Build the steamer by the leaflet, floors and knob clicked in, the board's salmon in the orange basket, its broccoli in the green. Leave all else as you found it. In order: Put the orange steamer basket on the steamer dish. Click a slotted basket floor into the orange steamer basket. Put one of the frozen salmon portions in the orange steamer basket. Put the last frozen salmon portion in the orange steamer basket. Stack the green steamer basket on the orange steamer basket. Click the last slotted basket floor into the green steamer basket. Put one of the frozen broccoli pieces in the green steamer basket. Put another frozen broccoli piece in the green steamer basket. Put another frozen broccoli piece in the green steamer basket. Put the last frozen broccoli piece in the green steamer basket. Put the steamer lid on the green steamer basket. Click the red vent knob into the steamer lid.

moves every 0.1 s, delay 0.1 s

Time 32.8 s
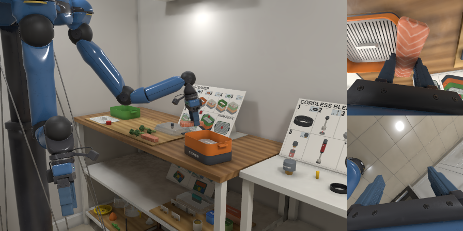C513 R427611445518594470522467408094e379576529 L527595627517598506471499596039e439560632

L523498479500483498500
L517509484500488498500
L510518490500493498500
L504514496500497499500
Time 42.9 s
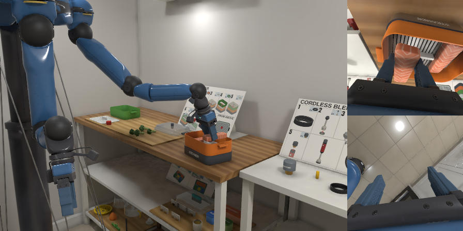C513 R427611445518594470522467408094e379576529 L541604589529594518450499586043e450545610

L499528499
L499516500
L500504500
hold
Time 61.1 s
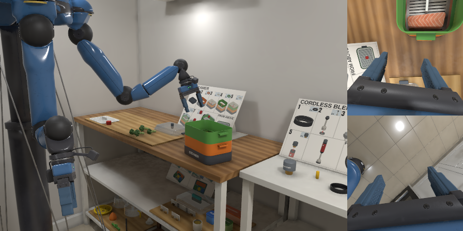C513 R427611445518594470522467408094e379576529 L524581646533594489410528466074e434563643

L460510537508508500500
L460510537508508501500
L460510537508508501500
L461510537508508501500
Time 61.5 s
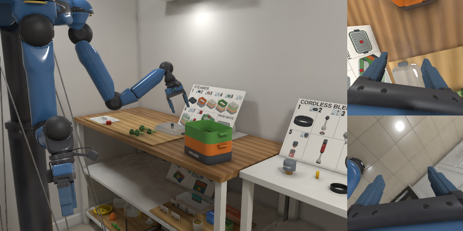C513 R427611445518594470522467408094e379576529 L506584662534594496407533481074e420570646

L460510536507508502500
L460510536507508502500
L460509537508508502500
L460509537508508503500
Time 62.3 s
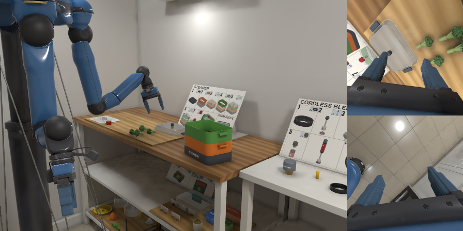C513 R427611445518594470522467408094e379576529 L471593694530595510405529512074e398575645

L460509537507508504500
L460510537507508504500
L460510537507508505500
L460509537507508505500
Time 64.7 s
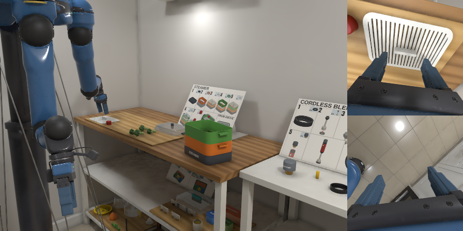C513 R427611445518594470521467408094e379576529 L377614776516598513434500575074e379560688

hold
L500500501
L500500502
hold
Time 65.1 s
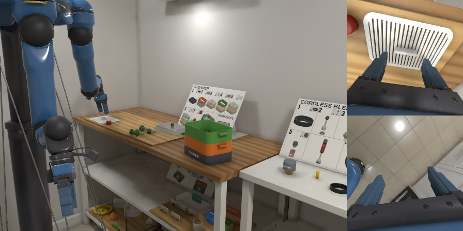C513 R427611445518594470522467408094e379576529 L378614776516598514434500575074e379560688

hold
hold
L501511500
L501522500
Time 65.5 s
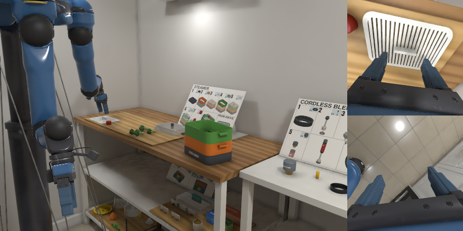C513 R427611445518594470522467408094e379576529 L378614776516598514434500575074e379559689

L501524500
L501520501
L501511501
hold
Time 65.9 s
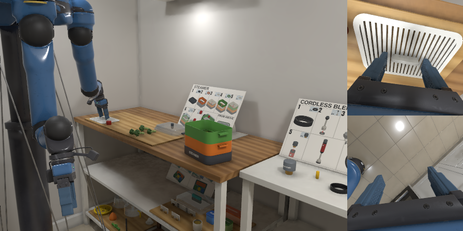C513 R427611445518594470522467408094e379576529 L378623776516598514434500575074e379559689

hold
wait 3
L500500500500500500460
L500500500500500500460
L500500499500500500460
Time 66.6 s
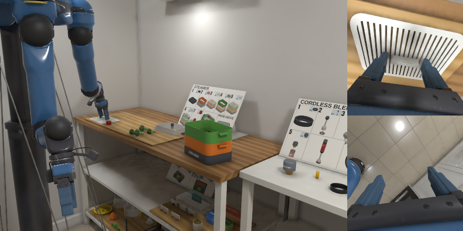C513 R427611445518594470522467408094e379576529 L378624776516598514434500575074e379559689

hold
hold
L500499501500500500460
L500500501500500500490
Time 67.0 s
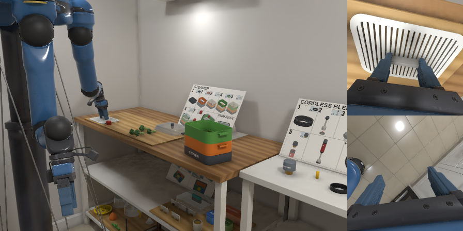C513 R427611445518594470522467408094e379576529 L378624776516598514434500575055e379559689

L500500500500500500490
L500491499500500500490
L501475498
L508466491
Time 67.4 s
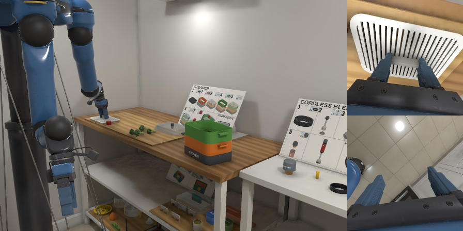C513 R427611445518594470522467408094e379577529 L378621776515598514434500575055e380559689

L520469478500501500500
L529478468
L534486463499502500500
L536491461
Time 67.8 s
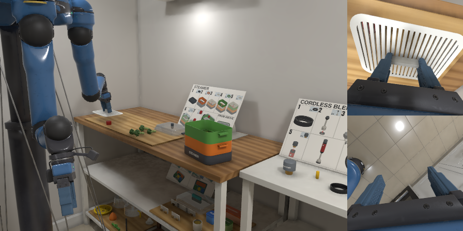C513 R427611445518594470521467408094e379576529 L388609766515598514435499576055e383565681

L537493460
L537493460499501499500
L536492461499502499500
L536492461
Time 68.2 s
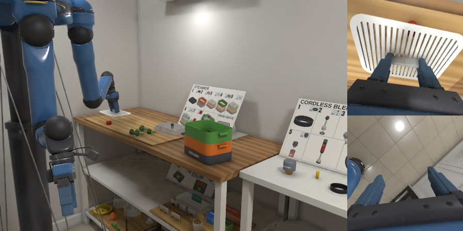C513 R427611445518594470522467408094e379576529 L404606749515598514436500577055e388571666

L536493460500502500500
L536493460
L536492461
L536492461499501499500
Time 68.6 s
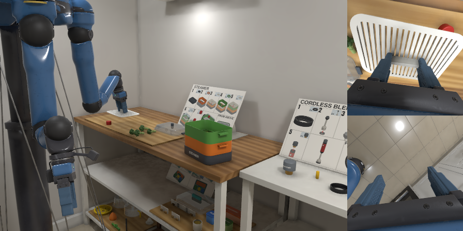C513 R427611445518594470522467408094e379576529 L420602732515598514438499578055e391575654

L536492461499502499500
L536492461
L536492460499502500500
L537492461500502499500
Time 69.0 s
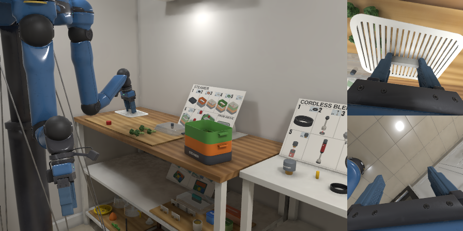C513 R427611445518594470522467408094e379576529 L435598715516598513439499579055e391576645

L537492461
L536492461501501498500
L536492461501502497500
L537492461501502497500
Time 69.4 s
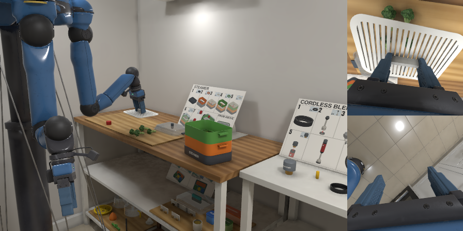C513 R427611445518594470522467408094e379576529 L452595697518597515440499580055e391576641

L537492461500502497500
L537491461500502497500
L537491461500501496500
L537492461499501496500
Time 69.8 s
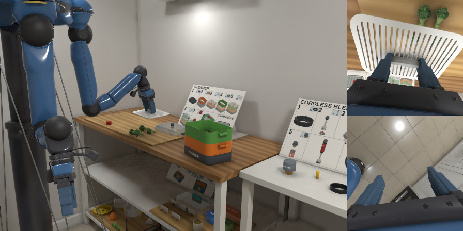C513 R427611445518594470522467408094e379576529 L468591681522596516442500582055e393576640

L537492460499502497500
L537492460499502498500
L537492460498502498500
L537492461498502498500
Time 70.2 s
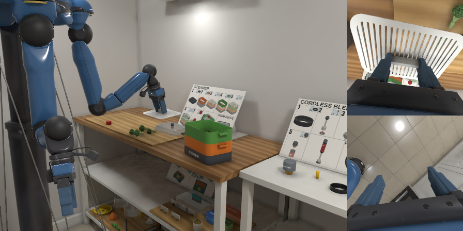C513 R427611445518594470522467408094e379576529 L484588663526595515444503583055e402575640

L537491461498502498500
L536491460
L536492460499502500500
L536492460499502501500
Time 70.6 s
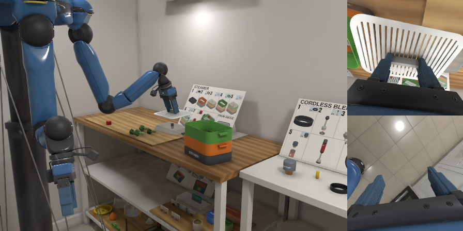C513 R427611445518594470522467408094e379576529 L500584646528595512446505584055e415572638

L535491461498501502500
L535491461499501503500
L535491461500501504500
L535491461500501504500
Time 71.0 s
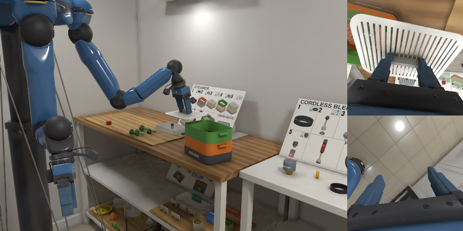C513 R427611445518594470522467408094e379576529 L516581629524597511447503585055e431565632

L534492461500501504500
L534495461500502503500
L535499461500502502500
L530508468
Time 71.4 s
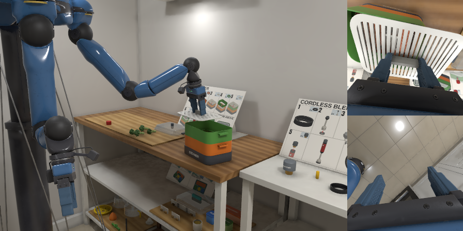C513 R427611445518594470522467408094e379576529 L533579610517598511449499586055e450549621

L519519479
L509520489
L503510497
hold
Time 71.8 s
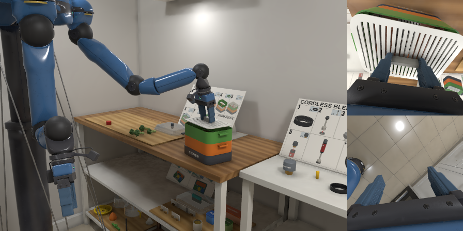C513 R427611445517594471522467408094e379577529 L539585603517598511449499586055e453545618

L499500501
hold
hold
hold
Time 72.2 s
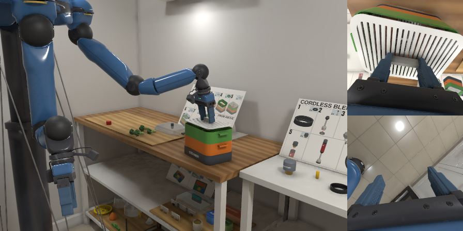C513 R427611445518594470522467408094e379576529 L538585604518598511449500586055e453545618

L500499499
hold
hold
hold
L500503501
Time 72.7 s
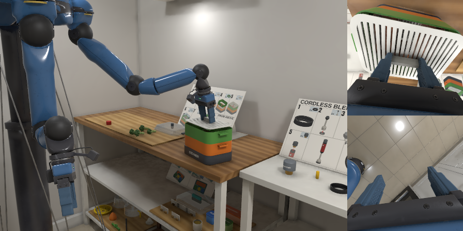C513 R427611445518594470522467408094e379576529 L539585603518598511449500586055e453545618

L500506501
L500508501499501500500
L500508501
L500509501500500500500
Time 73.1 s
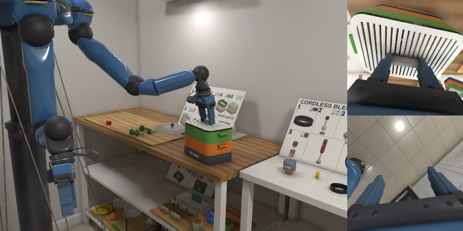C513 R427611445518594470522467408094e379576529 L539588604518598510450500586055e452546618

L500508500
L499505500
L500501500
hold
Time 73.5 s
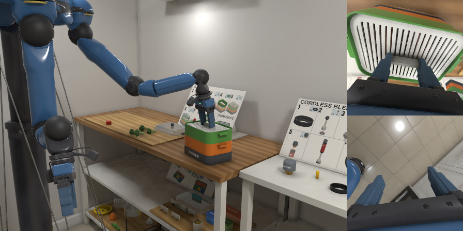C513 R427611445518594470522467408094e379576529 L539591604518598510450500586055e452546618

hold
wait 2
L500508500
L500516500
L499520500
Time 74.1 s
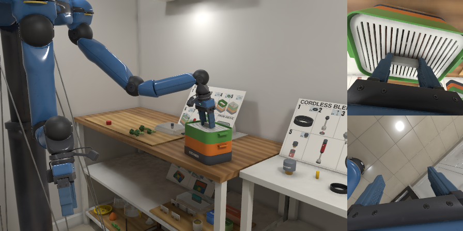C513 R427611445518594470522467408094e379576529 L539593604518598510450500586055e452546618

L499519500
L499517500
L500514500
L499513500
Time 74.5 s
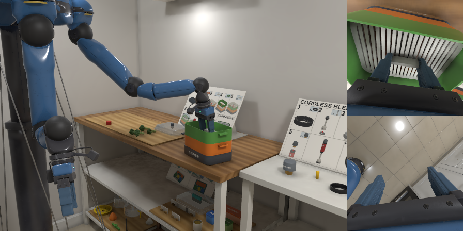C513 R427611445518594470522467408094e379576529 L539601604518598510450500586055e451547619

L499517500
L499518500
L499516500
L499509501
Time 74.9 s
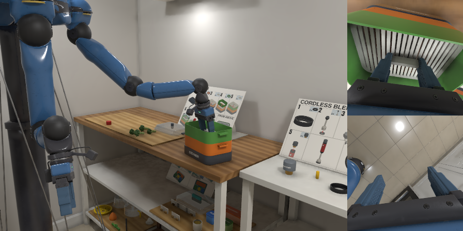C513 R426611445518594470521467408094e379576529 L539601604519598511450500586055e452546618

L499501500
L499500500
hold
hold
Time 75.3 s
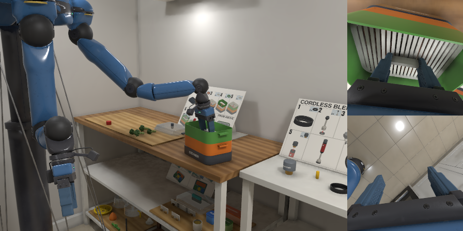C513 R427611445517594471522467408094e379577529 L539601604519598511450500586055e451548619

L499500500500500501516
hold
hold
hold
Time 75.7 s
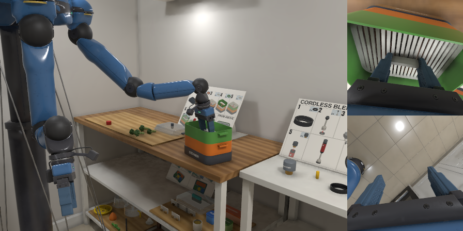C513 R427611445518594470521467408094e379577529 L539601604519598510450500586055e451547618

hold
hold
L499497501
L499484501
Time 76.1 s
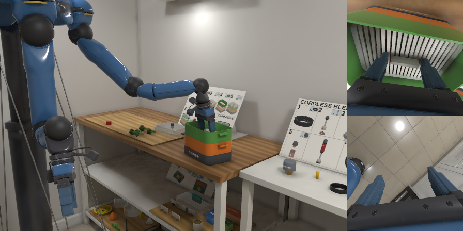C513 R427611445518594470522467408094e379576529 L539601604518598510450500586071e451547618

L500469500
L501457500499500499500
L499454503499500498500
L490464515499500495500
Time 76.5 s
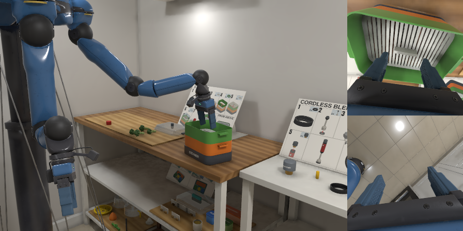C513 R427611445518594470522467408094e379576529 L539589604519598510450501586071e452546618

L481480527499500493500
L475497535499500492500
L473508539499500492500
L471513541501500495500
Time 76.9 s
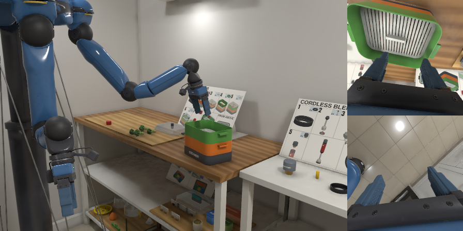C513 R427611444518594471522467408094e379576529 L532579614528596508450508586071e444555624

L470513541
L470513540502499500500
L470513539502499502500
L469513540502499503500
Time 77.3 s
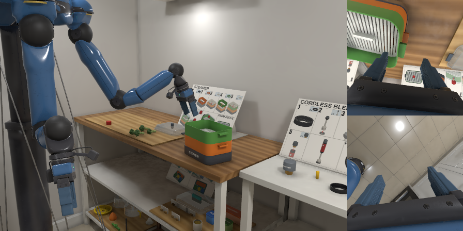C513 R427611445518594470522467408094e379576529 L519584632533594509450509586071e429566632

L469513540
L469513540501499502500
L470513540502499503500
L470513540502499503500
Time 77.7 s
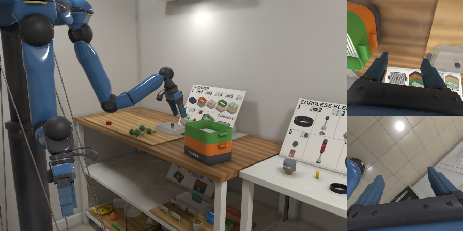C513 R427611445518594471522467408094e379576529 L505590649530595511449506586071e417571638

L470512539501499502500
L470512539501499502500
L470512539501499502500
L469513539501499502500
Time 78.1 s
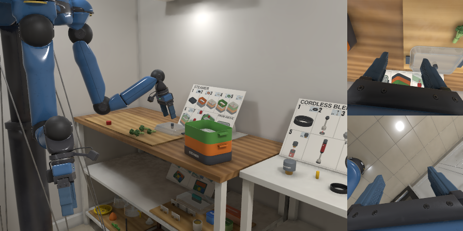C513 R427611445518594471522467408094e379576529 L492595667527596513448503585071e406574641

L469512540
L470512540501499502500
L471512538
L474511532500499503500
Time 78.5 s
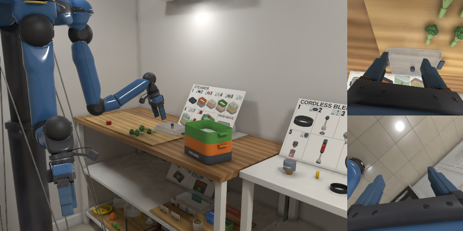C513 R427611445518594471522467408094e379576529 L478601684524596514447501585071e398575642

L479509525499499504500
L489504514499500503500
L497501504
L500500500
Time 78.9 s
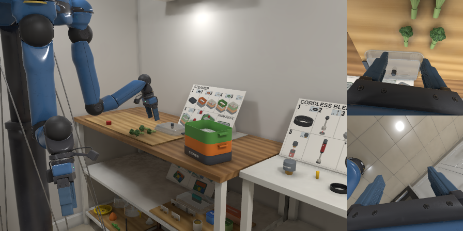C513 R427611445518594470522467408094e379576529 L469605695520597512447500585071e397576644

hold
L500501500500498500460
L500509499500494500460
L500519499500489500460
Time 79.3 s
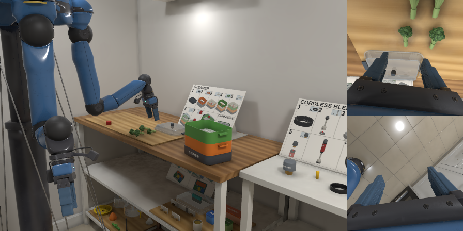C513 R427611445518594470522467408094e379576529 L469605695520597513446500584071e397576644

L500523499500488500500
L500522499501491500500
L501522499501495500470
L500522500
